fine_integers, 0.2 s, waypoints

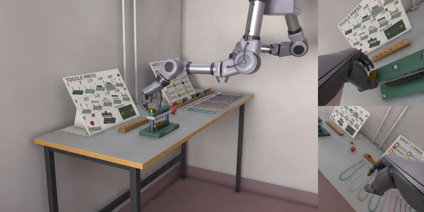R 352 -299 182, -4 13 -99, 96 26 0, 13, tips 15 27 125, 22 67 126, 5 43 74, -11 40 66, -27 38 59. L 466 346 130, 0 0 -100, -98 -19 0, 35, tips 15 -22 125, 23 -72 125, 5 -72 125, -11 -40 66, -27 -38 59. Base. Camera -315 1648 496, 48 -85 -23, -87 -49 0
35207,-29863,18223,-18393,-24067,-1266,1343,1500,2663,12475,2220,6669,12618,500,4342,7377,-1133,4025,6569,-2709,3781,5942,46560,34582,13006,24216,-19992,-31,3517,1495,-2161,12455,2271,-7175,12513,500,-7181,12488,-1131,-4012,6583,-2711,-3788,5922,0,0,0

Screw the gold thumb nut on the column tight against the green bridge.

35218,-29883,18231,-18393,-24068,-1264,1337,1492,2673,12475,2245,6671,12617,500,4342,7388,-1152,4022,6579,-2735,3767,5893,46580,34572,12767,24215,-20003,-23,3503,1540,-2231,12374,2250,-7217,12487,500,-7231,12502,-1150,-4010,6593,-2719,-3794,5923,-14,-14,-1
